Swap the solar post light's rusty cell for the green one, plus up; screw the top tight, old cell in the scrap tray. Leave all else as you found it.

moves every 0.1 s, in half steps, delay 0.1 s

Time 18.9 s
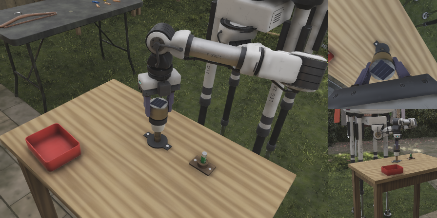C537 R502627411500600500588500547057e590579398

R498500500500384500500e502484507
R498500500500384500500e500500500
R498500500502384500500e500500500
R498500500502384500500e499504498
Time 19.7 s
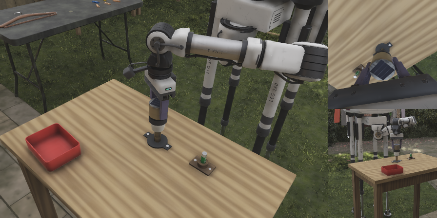C537 R502627411501600500440501580057e590574399

R498500500501384502500e500502500
R499500498501384502500e500506498
R499500498501384502500e502502500
R499500498501388502500e502502500
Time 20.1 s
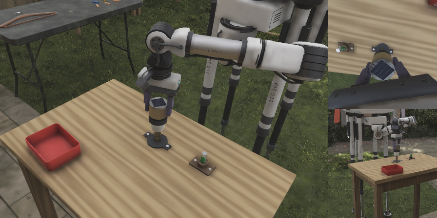C537 R502627411501600500402501522057e590574399

R499498498500412502500e499512496
R499496498500442502500
R498496500500466500500
R498494500500480500500
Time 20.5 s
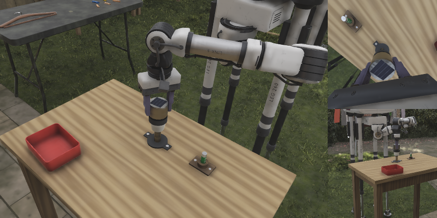C537 R502627411500600500409500458057e590575399

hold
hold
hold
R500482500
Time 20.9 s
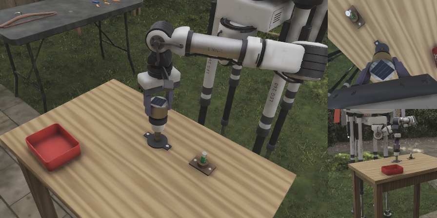C537 R502626411500600500412500453057e590574399

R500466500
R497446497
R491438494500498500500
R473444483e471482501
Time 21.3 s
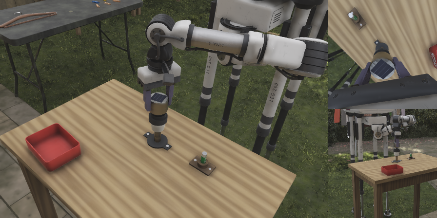C537 R501618411500600500412500453058e589570401

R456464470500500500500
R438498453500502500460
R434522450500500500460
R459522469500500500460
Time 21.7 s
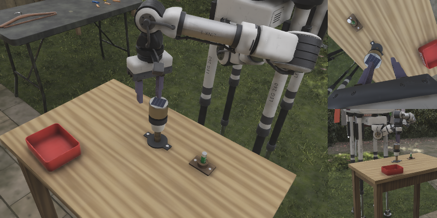C537 R492613404500600500412500452047e578569399

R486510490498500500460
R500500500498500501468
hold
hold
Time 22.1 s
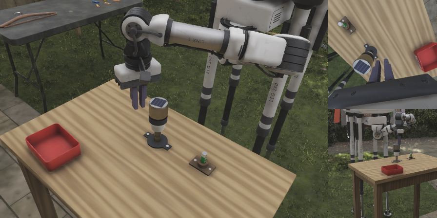C537 R488615401500600500412500452000e577570399

R512500509500506500540
R528498520500512500540
R549496535500518500540
R561496543500524500540
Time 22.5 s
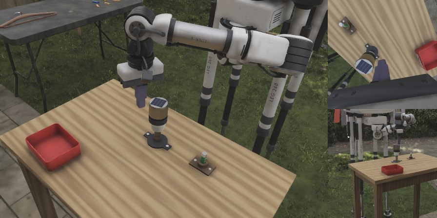C537 R492615404500600500410500457000e582570399

R556496539500522498540
R539498526500514498540
R519500515502508499540
R508500508502504500540
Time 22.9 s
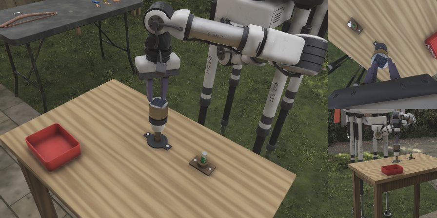C537 R501614410500600499405500468036e589570401

R503500503500502500540
R502500500500500500527
hold
hold
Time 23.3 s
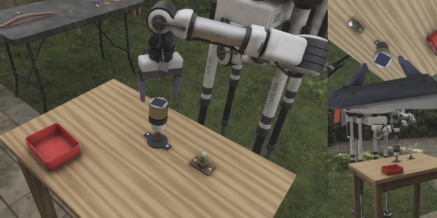C537 R502614411500600500405500470092e590571401

R499512498
R499526498500500500489
R500544498
R500554500500500500482
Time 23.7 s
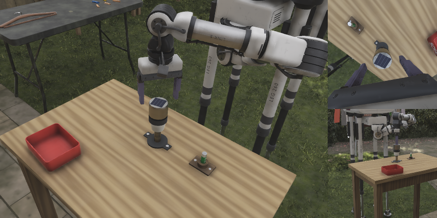C537 R502617411500600500405500470092e590572400

R500550500e501526490
R500536500
R500518500
hold
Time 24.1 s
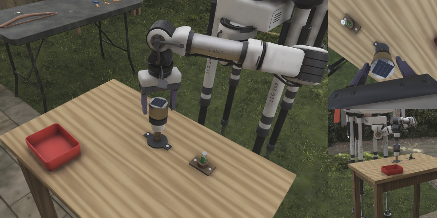C537 R502626411500600500405500470074e590576398

R500502500
R500500500500500500460
R500500500500500500460
R500500500500500500460
hold
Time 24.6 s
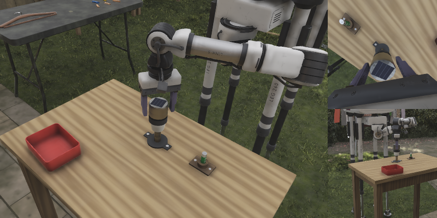C537 R502627411500600500405500470067e591577398

R500500500500500500460
R500500500500500500490
R500500500500498500490
R500498500500484500490
R500496500500472500500
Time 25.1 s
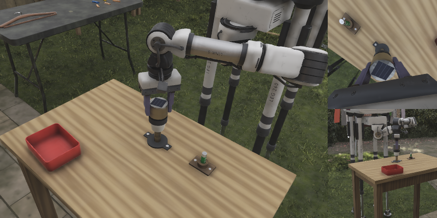C537 R502627411500600500405500469057e590577398

R500494500500472500500
R498492500500480500500
R498492500500490500500
R498492500500496500500
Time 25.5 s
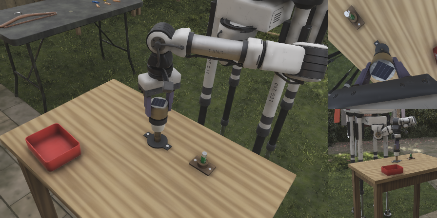C537 R502627411500600500412500453057e591574399

hold
hold
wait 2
R498492500500462500500
R498492500500424500500e499486506
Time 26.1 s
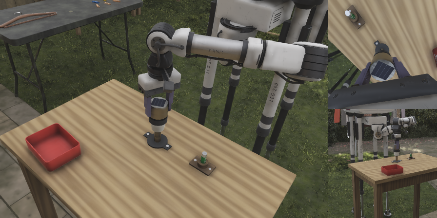C537 R502627411500600500413500451057e591574399

R500492502500416500500e498500500
R500500500500434500500e498504500
R498500500500462500500
hold
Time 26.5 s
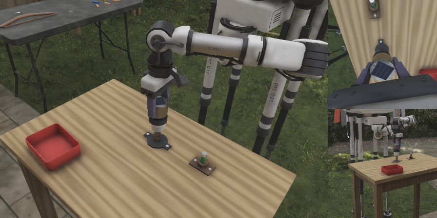C537 R502626411500600500449500414057e591572400

hold
R500500500
R500498500
R500484500
R500466500
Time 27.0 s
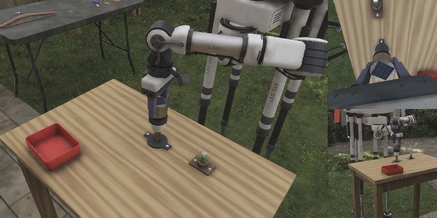C537 R502625411500600500451500413057e591571401

R496446499500504500500
R491438496500510500500
R475444483500516500500
R457464468500520500500
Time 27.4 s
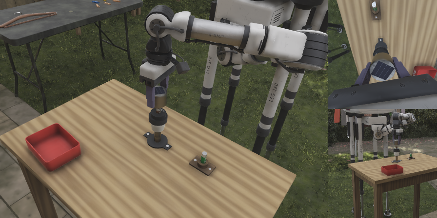C537 R500614409500600500446499416057e588567402

R438498453500524500500
R425528446500526500500
R427558446500528500500e431544472
R434578452500530502500e439556472
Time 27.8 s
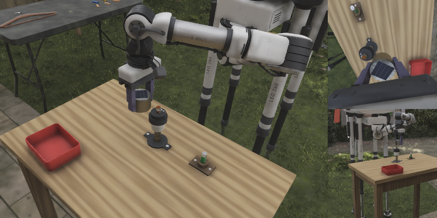C537 R488616401501600501433501425057e578569399

R445594459498530501500e453560475
R457602468498530501500
R469608476498530501500
R481610485500528502500
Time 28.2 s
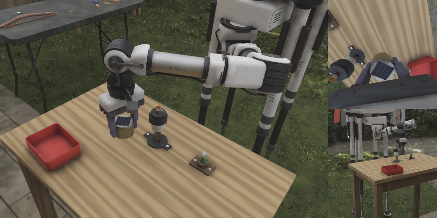C537 R477635394500600500419500441057e567581394

R490600491500520500500
R497582497500512500500
R500554500
R500532500
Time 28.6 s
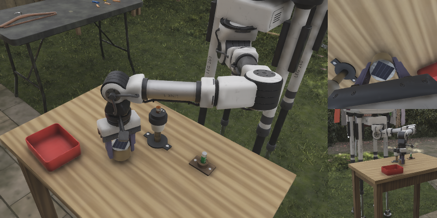C537 R475654392500600500412500452057e565591392

hold
R500504500
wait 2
R500500500500500500515
hold
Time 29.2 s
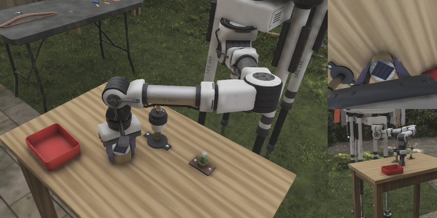C537 R475656392500600500412500452057e565593392

hold
hold
hold
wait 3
R500484500
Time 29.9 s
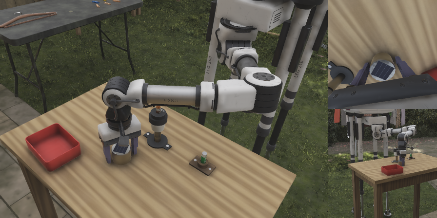C537 R475656392500600500412500452072e565593392

R500464502500500500494
R501434502
R507412506500500500478
R517398513
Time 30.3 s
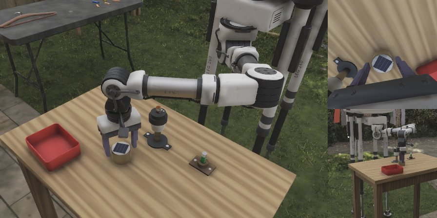C537 R475647392500600500412500452071e565589392

R529398522500500500471e526456511
R541402531
R550408538500500500496
R557416542
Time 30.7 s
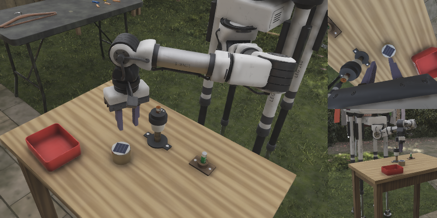C537 R483624398499600500412499452033e573577395

R564424547
R566444548
R564468547
R552506538
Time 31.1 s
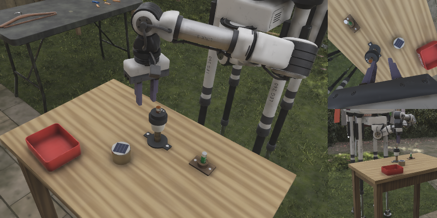C537 R495613406499600499412499452033e581572398

R539538526
R521556514e520532493
R509558506
R501550502
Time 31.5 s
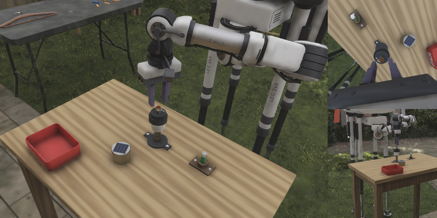C537 R502620411499600499412499452033e590574399

R500540500
R500522498
hold
R500500500
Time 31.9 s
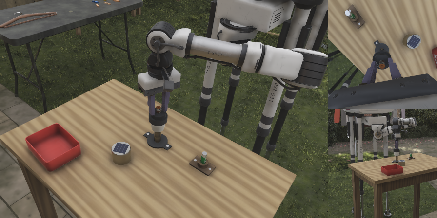C537 R502627411500600500412499452033e590578398

R500500500500500498468
hold
hold
hold
hold
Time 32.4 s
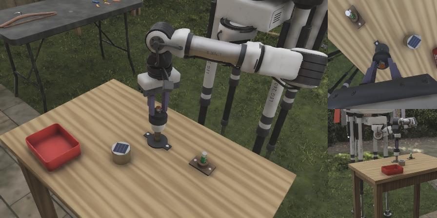C537 R502627411500600500412500452029e590578398

hold
hold
hold
R500484500
R500468500
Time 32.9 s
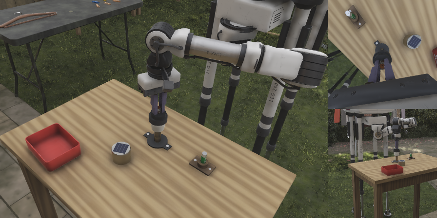C537 R502626411500600500412500452013e590577398

R498450501
R492448500
R466460495
R439478488
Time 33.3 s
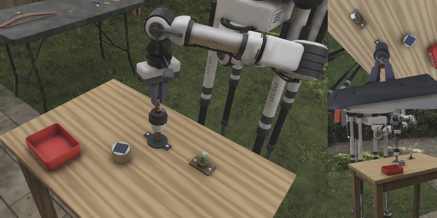C537 R501617411500600500412500452013e589573399

R409496483
R394504479500500502500e400502489
R388510479e393510491
R386514479
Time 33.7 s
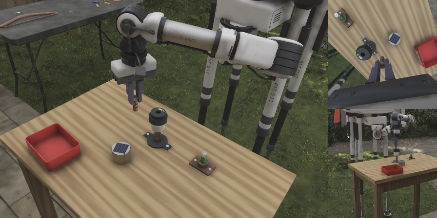C537 R482616407501600500412501452013e573571398

R386518479
R386520479
R388522479
R388526479
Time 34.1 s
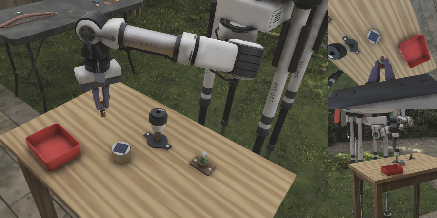C537 R459620403501600501412501452013e550574399

R388530477
R390534478
R394538479
R404544481499500504500
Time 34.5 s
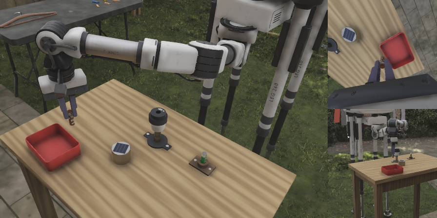C537 R434627399501600501412501452013e522580408

R431542486
R461534492
R485520494
R494512499
